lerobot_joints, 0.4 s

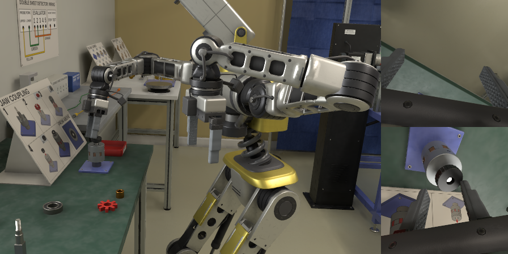R joints 93 64 -95 111 -89 68 -141, 456 -228 910, 23 26 -94, -18 96 22, 46. L joints 7 107 15 124 117 -98 37, 294 348 1043, 0 0 -100, 0 100 0, 110. Torso joints 356. Base. Camera 622 1090 1322, -36 -89 -28, -93 36 5
{"right_j1.pos": 93.1, "right_j2.pos": 63.9, "right_j3.pos": -94.7, "right_j4.pos": 111.4, "right_j5.pos": -89.1, "right_j6.pos": 67.5, "right_j7.pos": -141.1, "right_grip.pos": 42, "left_j1.pos": 7.5, "left_j2.pos": 106.8, "left_j3.pos": 14.7, "left_j4.pos": 124.3, "left_j5.pos": 116.6, "left_j6.pos": -98.1, "left_j7.pos": 37.3, "left_grip.pos": 100, "t1.pos": 356.3, "forward.pos": 0.0, "left.pos": 0.0, "turn_left.pos": 0.0}

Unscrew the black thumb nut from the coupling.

{"right_j1.pos": 92.7, "right_j2.pos": 63.8, "right_j3.pos": -95.3, "right_j4.pos": 112.3, "right_j5.pos": -89.9, "right_j6.pos": 67.8, "right_j7.pos": -140.5, "right_grip.pos": 41, "left_j1.pos": 7.2, "left_j2.pos": 107.0, "left_j3.pos": 14.8, "left_j4.pos": 124.2, "left_j5.pos": 116.7, "left_j6.pos": -98.0, "left_j7.pos": 37.2, "left_grip.pos": 100, "t1.pos": 355.9, "forward.pos": -0.2, "left.pos": 0.0, "turn_left.pos": 0.0}
